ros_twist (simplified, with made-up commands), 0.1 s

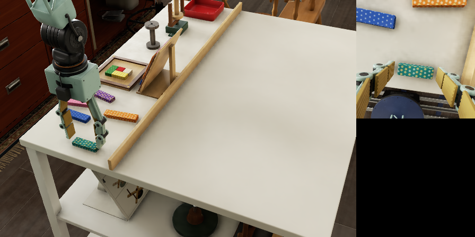R 660 -138 842, 0 0 -100, -9 -100 0, 96. Base. Camera -192 -751 1716, 73 27 -63, 33 -94 -2

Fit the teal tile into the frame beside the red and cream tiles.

twist: {linear: {x: 0.002, y: 0.000, z: -0.025}, angular: {x: 0.00, y: 0.00, z: 0.00}}
gripper: {position: 0.096}
cmd_vel: {linear: {x: 0.000, y: 0.000}, angular: {z: 0.00}}
